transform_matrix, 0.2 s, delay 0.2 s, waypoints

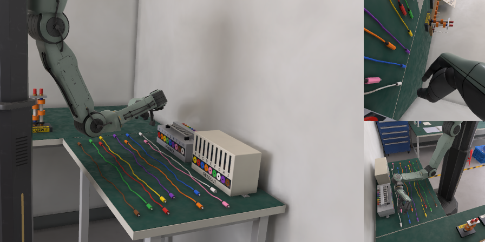R 696 80 112, 76 34 -56, -39 92 3, 12, tips 19 35 149, 21 78 150, 8 53 89, -14 48 80. Base. Camera -918 -1265 663, 80 54 -26, 58 -81 8
matrix: -0.525 -0.391 0.756 0.696 -0.192 0.920 0.343 0.080 -0.829 0.035 -0.558 0.112; gripper: 0.012; thumb: 0.019 0.035 0.149; index: 0.021 0.078 0.150; middle: 0.008 0.053 0.089; ring: -0.014 0.048 0.080
base: 0.000 0.000 0.000

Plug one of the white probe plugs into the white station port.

matrix: -0.483 -0.491 0.725 0.733 -0.232 0.870 0.434 0.101 -0.844 0.041 -0.534 0.064; index: 0.020 0.078 0.151; middle: 0.008 0.052 0.089; ring: -0.014 0.049 0.080
